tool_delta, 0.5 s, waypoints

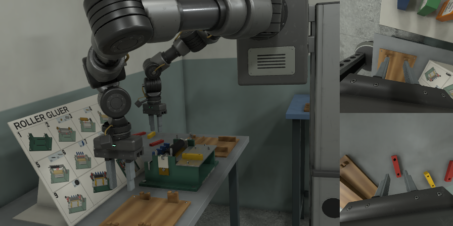R -93 453 1756, 1 100 -1, -75 1 66, 36. L -141 365 894, 0 100 0, -93 0 38, 38. Base. Camera 527, -1 21 98, 100 7 0

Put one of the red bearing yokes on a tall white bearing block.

R502502558499499500500 L500500500 B500500500
